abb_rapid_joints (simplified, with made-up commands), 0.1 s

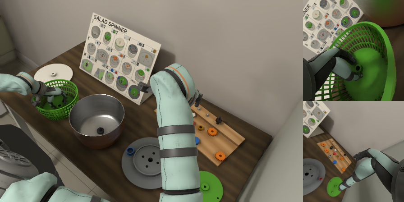R joints 33 66 -7 119 96 -111 75, 455 -328 358, 0 0 -100, 100 0 0, 81, tips 13 -10 103, 18 89 104, 3 90 105. L joints 6 49 -39 110 31 -60 62, 380 256 23, 0 0 -100, -99 14 0, 35, tips 13 -16 104, 18 -63 105, 4 -63 105. Torso joints 358. Base. Camera 53 -532 878, 53 42 -74, 64 -76 3
T_ROB_R: MoveAbsJ [33.0,66.4,-7.4,119.3,95.6,-111.4,74.8], v10, fine, tool0;
T_ROB_R: g_MoveTo 80.6;
T_ROB_R: Set_thumb [12.6,-10.3,103.3];
T_ROB_R: Set_index [17.8,89.0,104.3];
T_ROB_R: Set_middle [3.4,89.6,105.3];
T_ROB_L: MoveAbsJ [6.4,49.5,-38.8,109.8,30.7,-59.8,61.7], v10, fine, tool0;
T_ROB_L: g_MoveTo 35.0;
T_ROB_L: Set_thumb [12.8,-15.7,104.2];
T_ROB_L: Set_index [17.7,-63.2,105.4];
T_ROB_L: Set_middle [3.6,-63.4,105.1];
Set_torso [357.7];
Set_base [0.0,0.0,0.0];

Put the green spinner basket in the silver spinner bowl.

T_ROB_L: MoveAbsJ [6.2,48.9,-39.1,108.7,29.7,-58.7,61.3], v60, fine, tool0;
T_ROB_L: Set_thumb [12.8,-14.9,104.3];
T_ROB_L: Set_index [17.7,-62.8,105.5];
T_ROB_L: Set_middle [3.6,-63.6,105.1];
